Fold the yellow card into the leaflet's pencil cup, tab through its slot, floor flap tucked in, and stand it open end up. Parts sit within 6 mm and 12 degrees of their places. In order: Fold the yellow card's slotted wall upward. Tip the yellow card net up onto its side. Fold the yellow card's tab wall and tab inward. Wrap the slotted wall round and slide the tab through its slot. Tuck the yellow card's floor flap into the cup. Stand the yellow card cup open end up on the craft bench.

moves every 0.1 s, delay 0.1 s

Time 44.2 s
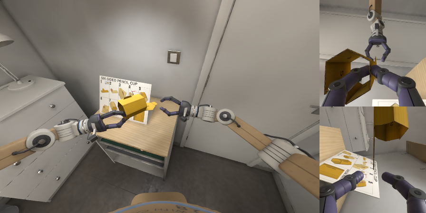C544 R502599353406503533504402519030t500476646i500523646e595588280 L461593327595499530505599487000t500503645i500492646e369573254

hold
hold
R496497499501500500500t500504500i500496500
R491497500
R489497501501499499500t500504500i500496500
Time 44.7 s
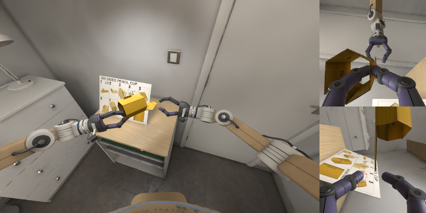C544 R501599353406502534504402519029t500477646i500522646e594589280 L461593326595499530505599487000t500503645i500492646e369573254

R489497501501498499500t500504500i500496500
R492497501t500504500i500496500
R495497500t500504500i500496500
R498498499501500500500t500504500i500496500
Rt500504500i500496500
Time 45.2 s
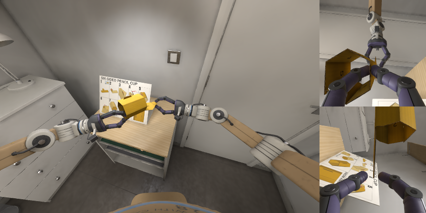C545 R495598354405503532503402518016t500484646i500516646e591588282 L461593326595499530505599487000t500503645i500492646e369573254

Rt500504500i500496500
Rt500504500i500496500
Rt500504500i500496500
Rt500504500i500496500
R501498498t500504500i500495500
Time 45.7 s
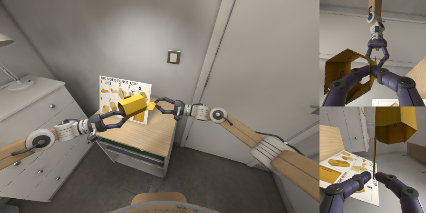C544 R495598354405503532503401517004t500490646i500511646e590588283 L461593326595499530505599487000t500503645i500492646e369573254

Rt500504500i500495500
R501498499501500498500t500500499i500499500
R500496499508498490500t500509496i500486493
R500493499516497482500t500518490i500474484
R500490499523496476500t500524486i500466477e511470518
